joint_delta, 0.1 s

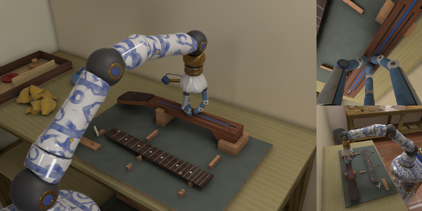R joints 4 43 -9 60 10 78 -14, 636 -72 102, 1 5 -100, 100 2 1, 12, tips 0 -14 146, 12 7 146, -12 7 146. Torso joints 504. Base. Camera -242 -632 777, 66 53 -53, 60 -80 -5

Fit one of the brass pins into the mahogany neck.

R493480500523498496505501t500500500i500500500 B500500500
